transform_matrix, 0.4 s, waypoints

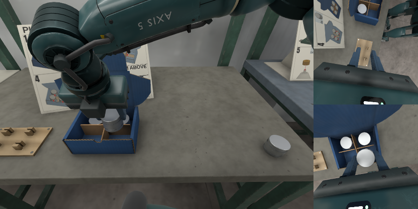R 381 69 943, 34 -4 -94, -11 -99 0, 49. L 430 363 1033, -6 -42 -90, -99 12 1, 30. Base. Head -7 40. Camera 113 -11 1192, 76 -10 -65, -13 -99 0
right matrix: 0.934 -0.115 0.338 0.381 -0.108 -0.993 -0.039 0.069 0.340 0.000 -0.940 0.943; gripper: 0.049
left matrix: -0.104 -0.993 -0.055 0.430 -0.898 0.117 -0.425 0.363 0.428 0.006 -0.904 1.033; gripper: 0.030
base: 0.000 0.000 0.000
head: -0.127 0.703

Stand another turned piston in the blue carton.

right matrix: 0.933 -0.119 0.339 0.381 -0.111 -0.993 -0.043 0.067 0.342 0.002 -0.940 0.918; gripper: 0.039
left matrix: -0.103 -0.993 -0.055 0.430 -0.898 0.117 -0.425 0.362 0.428 0.006 -0.904 1.033
head: -0.125 0.703
